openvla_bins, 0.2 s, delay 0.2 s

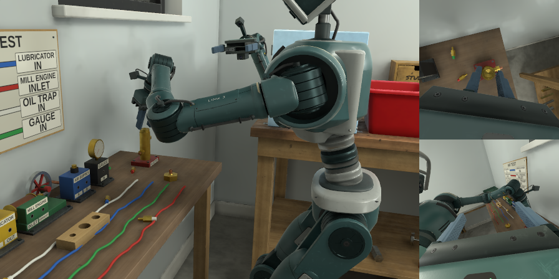R 70 -297 1341, -45 29 -84, -89 -5 46, 110. L -206 -50 1302, -31 80 52, 70 -18 70, 33. Base. Camera 438, 2 -96 -27

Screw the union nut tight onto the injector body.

128 128 128 128 128 128 255 135 126 116 125 125 123 76 128 128 128
